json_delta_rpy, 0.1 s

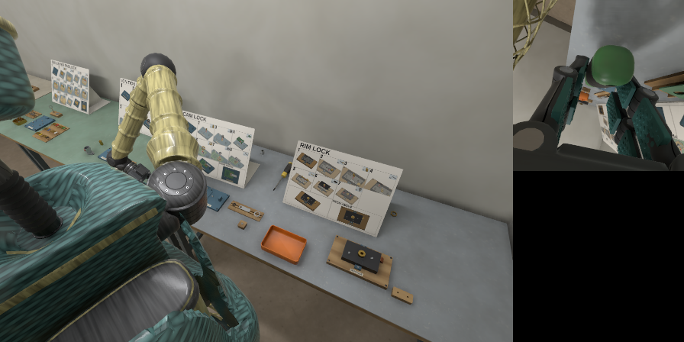R 548 -284 71, -74 -29 -61, 42 -90 -8, 33. Base. Camera -359 -94 976, 53 -47 -71, -69 -73 -3

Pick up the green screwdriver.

{"arm": {"position": {"x": -3.1, "y": 10.2, "z": 15.6}, "rotation": {"roll": 7.2, "pitch": -0.2, "yaw": 5.7}, "grip": 0.21}}
